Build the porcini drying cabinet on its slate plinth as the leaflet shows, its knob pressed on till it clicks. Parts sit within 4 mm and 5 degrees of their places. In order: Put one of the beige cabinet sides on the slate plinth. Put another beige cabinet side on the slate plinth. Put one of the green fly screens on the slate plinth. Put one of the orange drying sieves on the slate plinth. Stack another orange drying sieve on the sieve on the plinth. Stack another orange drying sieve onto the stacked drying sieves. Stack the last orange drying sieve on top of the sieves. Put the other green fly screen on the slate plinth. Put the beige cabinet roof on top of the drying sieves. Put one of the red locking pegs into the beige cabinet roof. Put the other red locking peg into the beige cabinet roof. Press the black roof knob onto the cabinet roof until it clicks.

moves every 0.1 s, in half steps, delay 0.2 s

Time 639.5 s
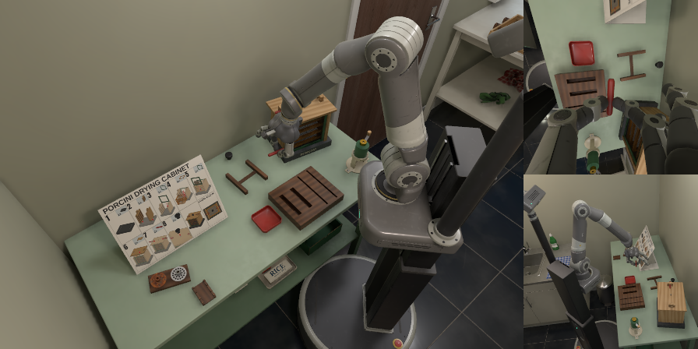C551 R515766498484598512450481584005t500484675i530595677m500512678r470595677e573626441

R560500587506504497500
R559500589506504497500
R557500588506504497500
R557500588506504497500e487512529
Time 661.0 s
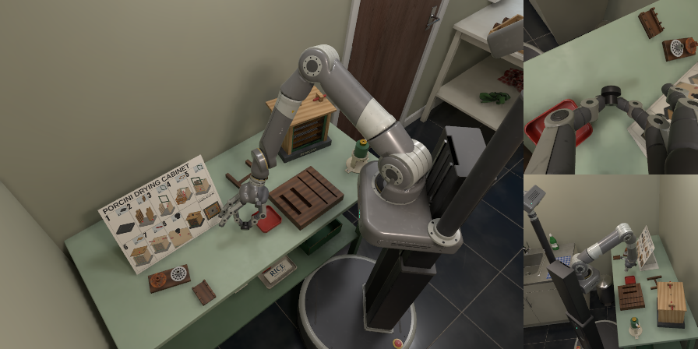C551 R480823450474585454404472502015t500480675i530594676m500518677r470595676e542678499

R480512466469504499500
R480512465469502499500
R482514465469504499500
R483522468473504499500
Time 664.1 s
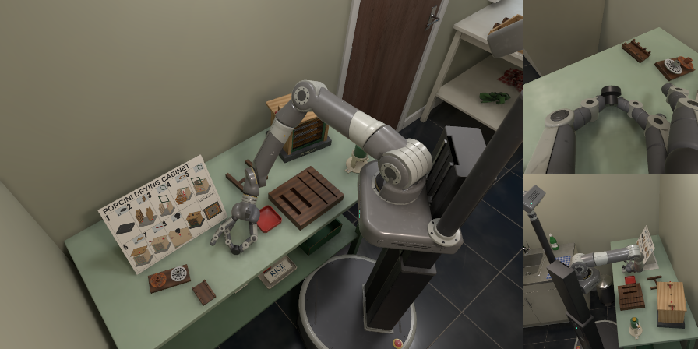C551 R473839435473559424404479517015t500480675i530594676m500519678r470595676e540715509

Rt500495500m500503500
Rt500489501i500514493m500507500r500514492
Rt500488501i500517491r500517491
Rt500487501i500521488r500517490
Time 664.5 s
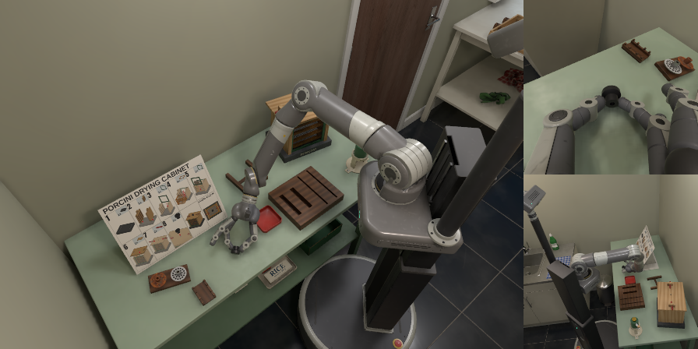C551 R472839435473559424404479517020t500478675i530594676m500522678r470595676e540715509

Rt500489501i500515490r500515490
Rt500490501i500512491r500513490
Rt500491502i500509493r500511492
Ri500507495
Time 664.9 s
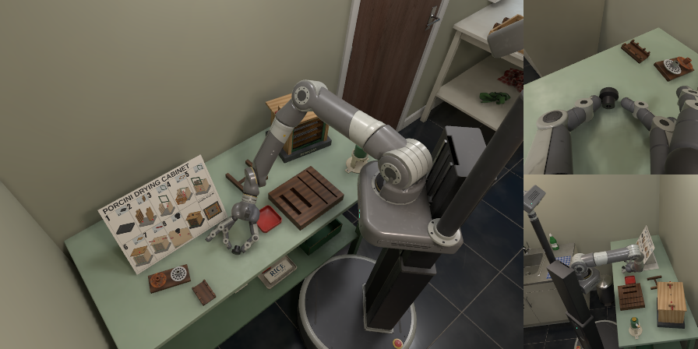C551 R472839435473559424404479517034t500471675i530615665m500528678r470613666e540714509

Rr500503497
Rt500493502r500501499
Rt500492502m500502500
R503496504
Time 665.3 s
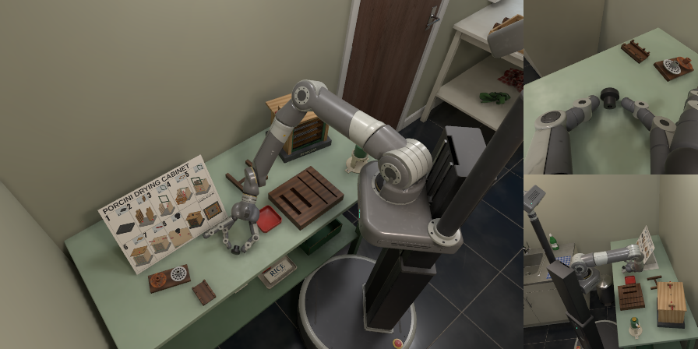C551 R472838435473559424404479517037t500468675i530624658m500528678r470624658e540714508

R504480509t500491502i500502498m500502500
R504460514502500501500t500487501m500508500
R503444515t500496500
R502450508512502499500t500500499
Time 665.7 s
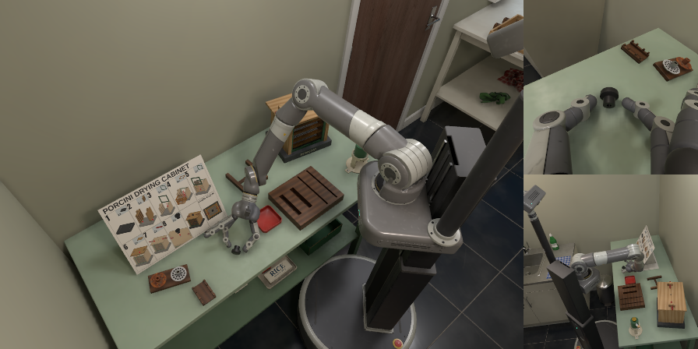C551 R473835437473559424404479517046t500461677i530623659m500530678r470625657e541710509

R501468498523504499500
R500482491531506496500t500503499
R499492490536506497500
R499494488538506498500
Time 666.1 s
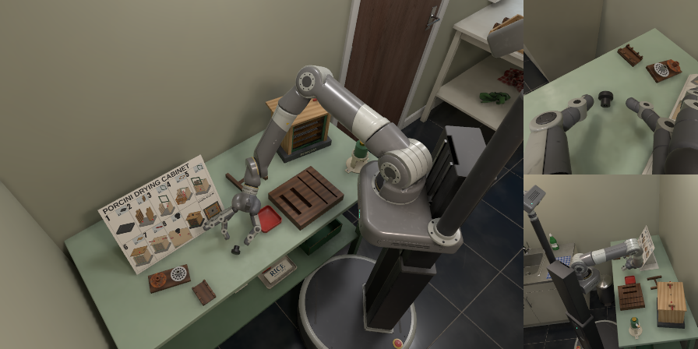C551 R473827438472568432404477517055t500459676i530623659m500537678r470625657e541694506

R499496488537506499500
R499496488537506499500
R499498488536506497500
R499498488536508497500
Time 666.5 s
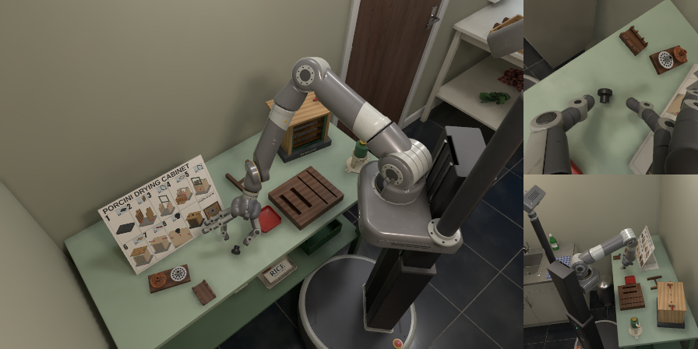C551 R473826436470584455405474515055t500460676i530623659m500538678r470625657e535681494

R499496486538508498500
R498496483538506498500e456454367
R496498478538508498500e461466365
R497500476538510498500e468478369
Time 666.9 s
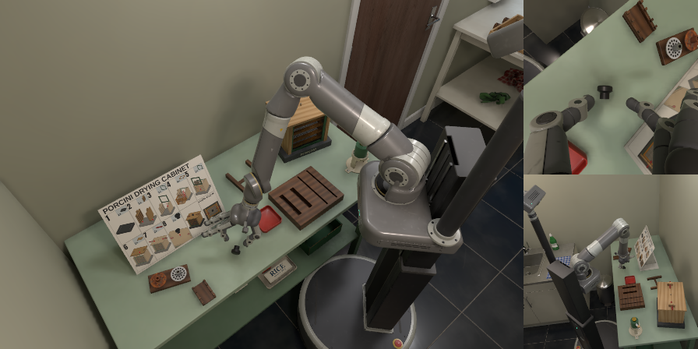C551 R473825434470593481405472513055t500460676i530623659m500538678r470625657e526671470

R497500476537508495500e474490379
R496500478536508492500e476502392
R497502480537508490500e479512400
R497502485537506490500
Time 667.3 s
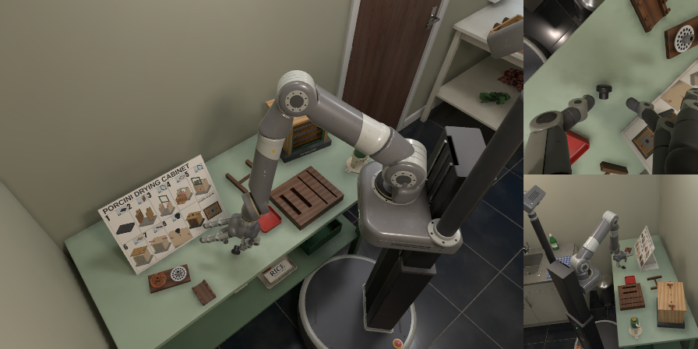C551 R472825431471596506405470512055t500460676i530623659m500538678r470625657e522668451

R499502486535506489500
R499502486536508488500
R498504487536508488500
R496506486535506489500
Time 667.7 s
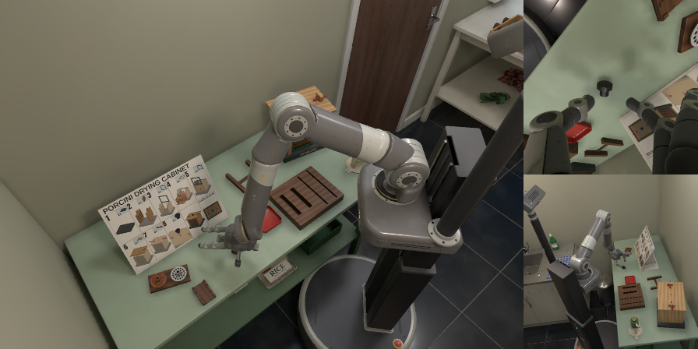C551 R472825428480591536404475509055t500460676i530623659m500538678r470625657e517674429

R496504486536506492500
R498504487536506492500
R498504487536506492500
R497504489537504495500
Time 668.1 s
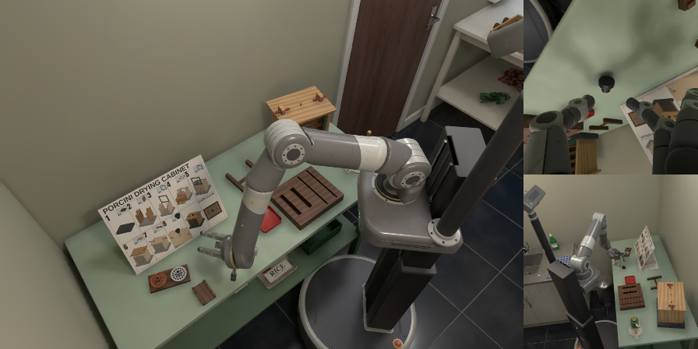C551 R472825426488581557403479509055t500460676i530623659m500538678r470625657e515682418

R499504490537504495500
R499504493530504496500
R499504493522502498500
R499502497514500499500
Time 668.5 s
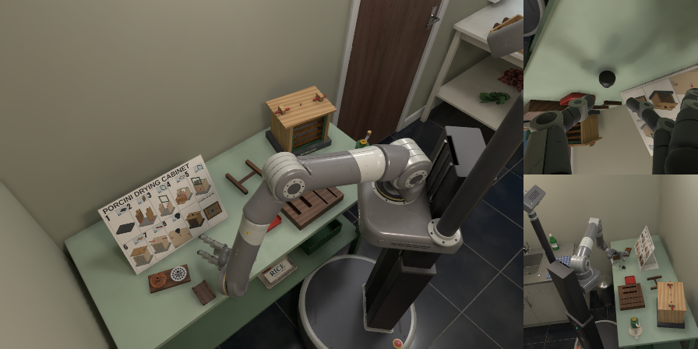C551 R472826424495561579402482508055t500460676i530623659m500538678r470625657e514700400

hold
hold
hold
hold
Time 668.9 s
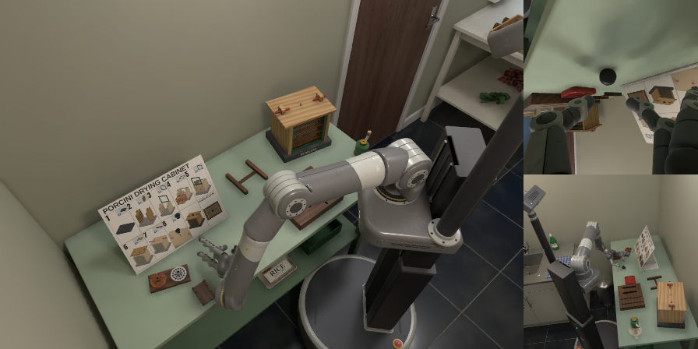C551 R472826423496554584402483507055t500460676i530623659m500538678r470625657e515704397

hold
hold
R501500503
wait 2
R499502502
R499518506
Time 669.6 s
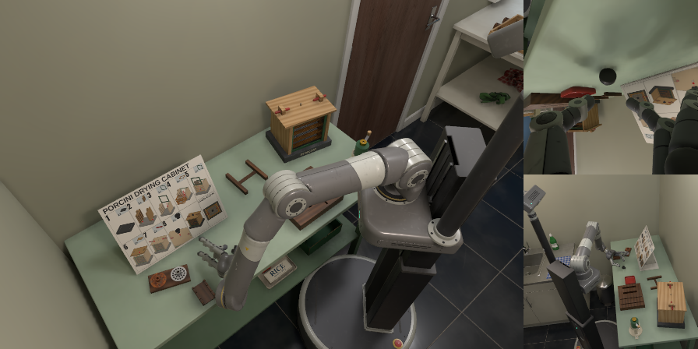C551 R472826423496554584402483506055t500460676i530623659m500538678r470625657e515704397

R499534511
R500540513
R500538513497498501500
R501534512
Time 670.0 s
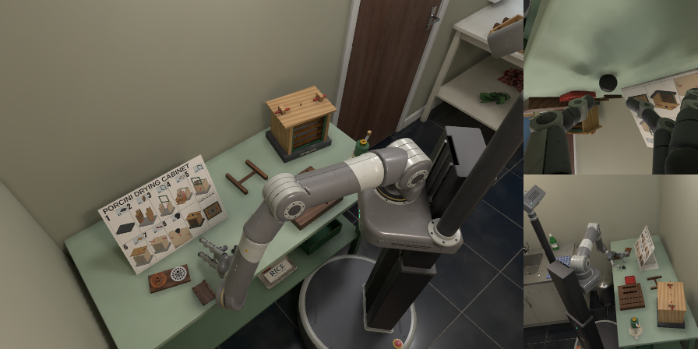C551 R471832425496554584402483507055t500460676i530623659m500538678r470625657e514709398

R501528512
R501518507
hold
hold
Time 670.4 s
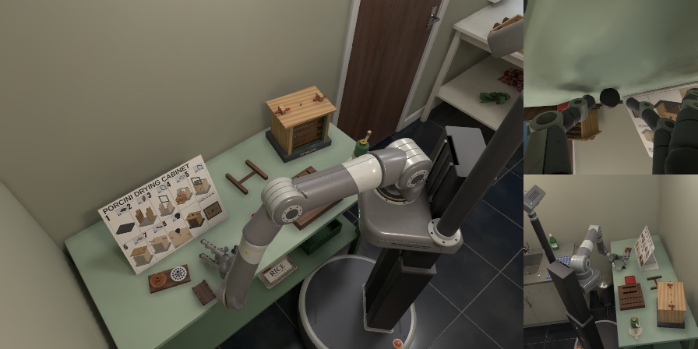C551 R471838428495555583402483506055t500460676i530623659m500538678r470625657e513714399

hold
R501500498502502501500
Rt500504500i500502498m500496500
Rt500505500m500495500
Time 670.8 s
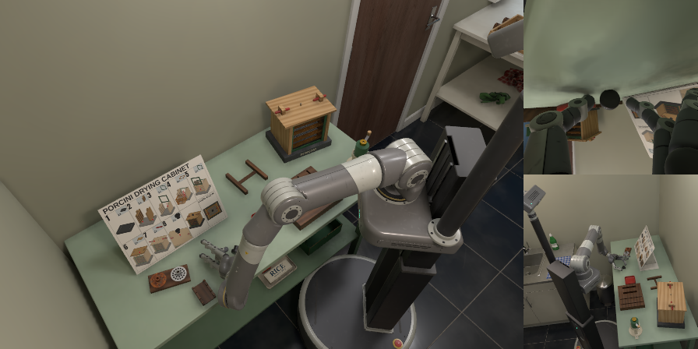C551 R471838428495555583402482506055t500460676i530623659m500538678r470625657e513713399

Rm500495500
Rt500505500m500495500
R500502500t500505500m500495500
Rt500505500m500495500
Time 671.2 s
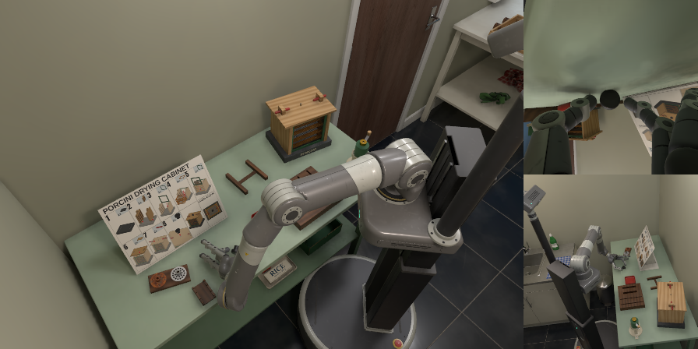C551 R471838427496554584402482507046t500464676i530622660m500533678r470625657e513714398

Rt500505500m500495500
Rt500505500m500495500
Rt500505500m500495500
Rt500505500m500495500
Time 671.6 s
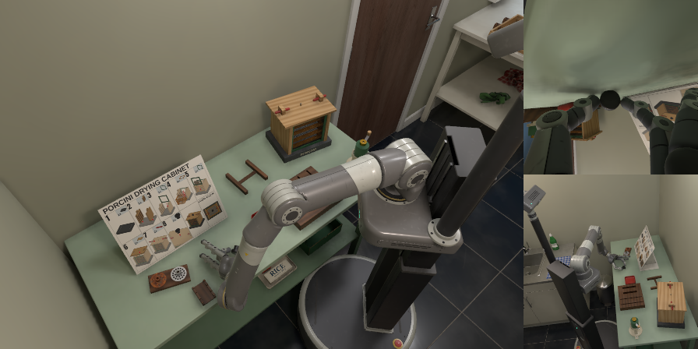C551 R471838427496554584402482507034t500470676i530622660m500527678r470625657e513714398

Rt500506498i500502498m500490497r500499501
Rt500520492i500499501m500469486r500494505
Rt500532485i500496504m500452473r500493506
Rt500535483i500493506m500449469r500493506
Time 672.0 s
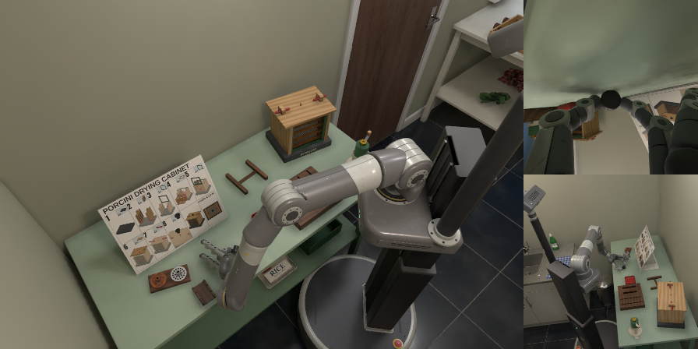C551 R471838427496554584402482507030t500472676i530621660m500525678r470624657e513714398

R500496500t500535483i500491507m500449469r500492506
R500480500i500492506m500449469r500492506
R500464500i500494505r500492506
R500454500r500492505
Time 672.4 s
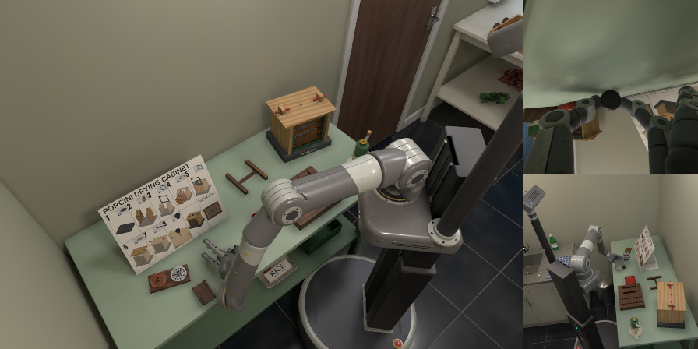C551 R471837427496554584402482507027t500474675i530613667m500523677r470614666e513713399

R502456501i500497502r500492505
R499474502
R499492502r500493504
hold
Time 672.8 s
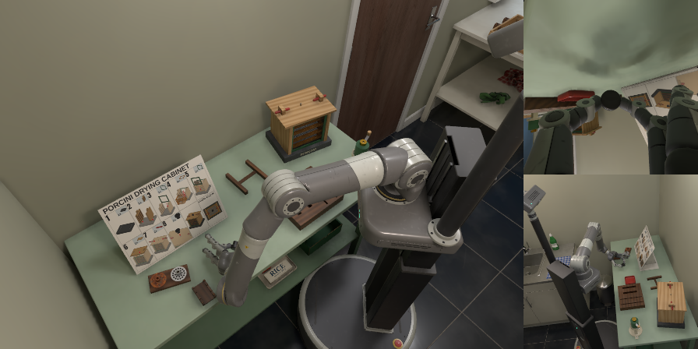C551 R471828427495555584402482506027t500474675i530607671m500523677r470606671e513706399

hold
Rr500497502e504502488
Re509498480
Re512496474
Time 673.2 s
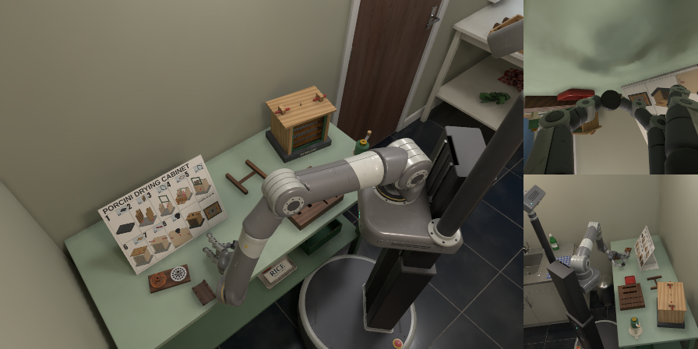C551 R471828428496555584402482507027t500474675i530606672m500523677r470600674e514705399

Rr500500499e512498474
R504494509495502502500
R509488525488504505500
R514484542481508510500r500497501e498436538
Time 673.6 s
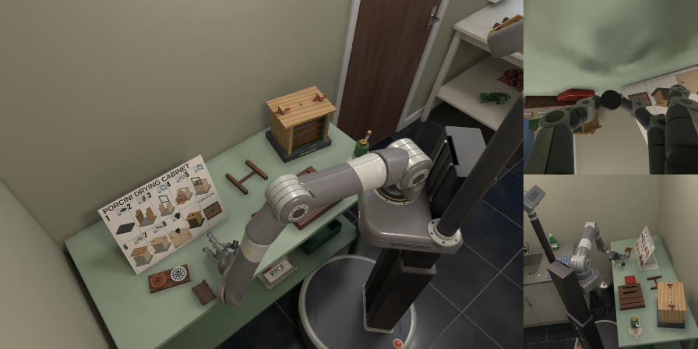C551 R471828428496555584402482507027t500474675i530606672m500523677r470598675e516704394

R520480552475512514500e501420548
R520478556471512516500
R521478559471512516500
R522478560469514515500
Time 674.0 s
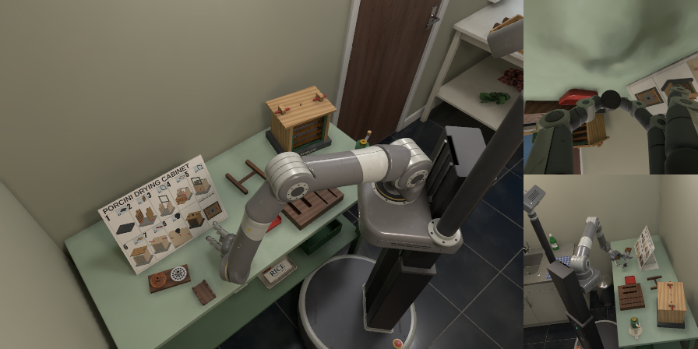C551 R475825437496567574404476517027t500474675i530606672m500523677r470596675e516691402

R522476560469514515500
R522476560469512515500
R523478558470512513500
R522478560472514514500
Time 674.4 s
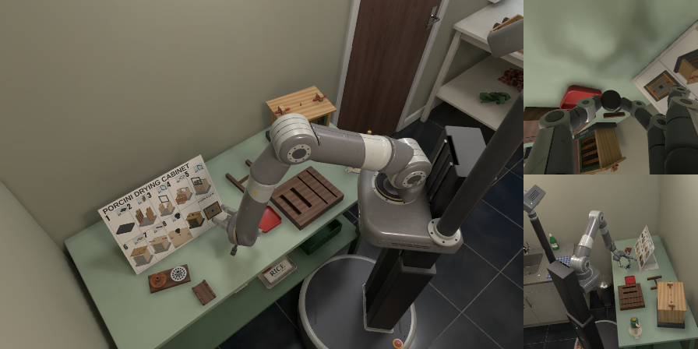C551 R479820450493582557410470532027t500474675i530606672m500523677r470596676e518674417

R522478560471514516500
R522478560469512515500
R522480560469512515500
R522482555475512514500
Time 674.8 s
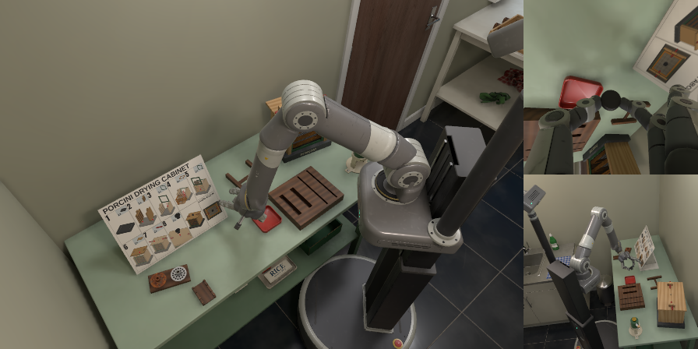C551 R485815464487592536419469549027t500474675i530606672m500523677r470596676e527658436

R522482548478512511500
R524482545478512511500e533476561
R541478554477518508500e546472579
R557472567478524507500
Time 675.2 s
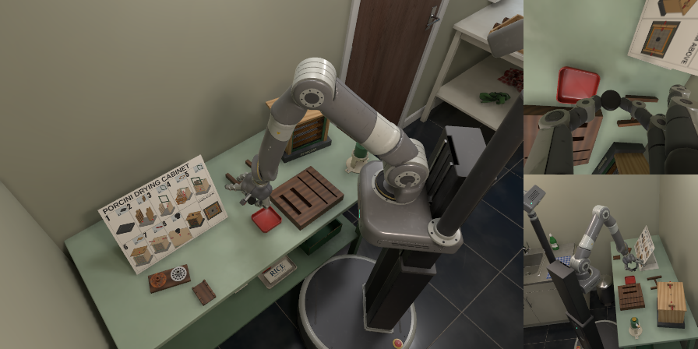C551 R489811475480596520426472562027t500474675i530606672m500523677r470596676e534651448

R563470564485526503500e534472516
R567472552489526499500e517480477
R575470551490528497500
R576466557492528498500
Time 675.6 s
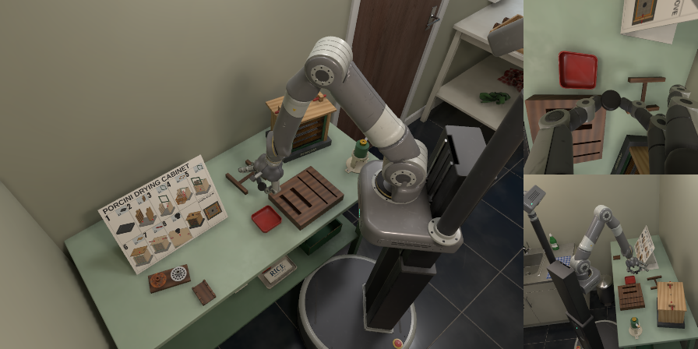C551 R500806486480597512438478575027t500474675i530606672m500523677r470596676e541647456

R574464565493528505500e541474517
R567462566493528512500e560470541
R558460561492526519500e569470549
R548460558494522524500e568476546
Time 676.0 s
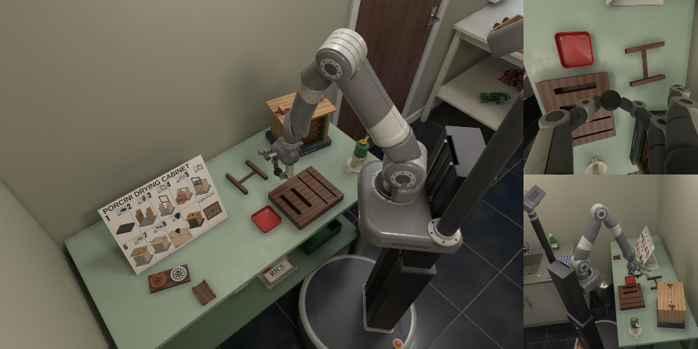C551 R517798500480597510457482588027t500474675i530606672m500523677r470596676e548641456

R544460562495520527500
R542460566494520528500
R540462574494520528500
R537464583494518524500
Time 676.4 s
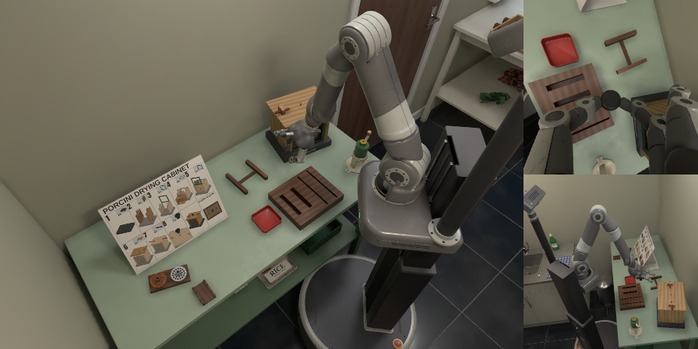C551 R528787515461592510479481596027t500474675i530606672m500523677r470596676e566635468

R533468590494514520500
R529472593495510518500
R526476596495506513500
R522480598495504509500
